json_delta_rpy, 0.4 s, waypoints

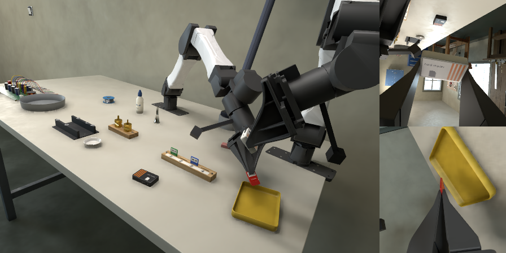R 348 272 71, 25 74 -62, -21 -58 -78, 2. L 394 288 165, 36 -73 -58, 92 40 8, 54. Camera 774 456 335, -70 -61 -37, -68 73 10

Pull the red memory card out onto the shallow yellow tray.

{"right": {"position": {"x": 3.1, "y": 8.4, "z": 2.0}, "rotation": {"roll": 0.9, "pitch": -0.4, "yaw": 0.0}, "grip": 0.00}, "left": {"position": {"x": -0.7, "y": 0.5, "z": -1.2}, "rotation": {"roll": 0.0, "pitch": -0.1, "yaw": -0.1}, "grip": 0.59}}
